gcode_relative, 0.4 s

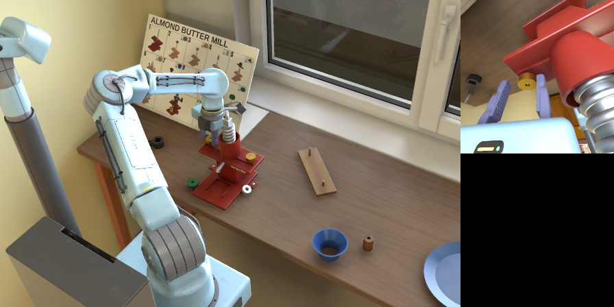R 511 246 125, -12 0 -99, -24 -97 3, 45. Camera -475 -620 1295, 56 46 -68, 58 -81 -7

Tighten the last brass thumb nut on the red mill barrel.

G91 G1 X12.3 Y1.7 Z0.6 A-0.4 B0.0 C47.6 S45.1
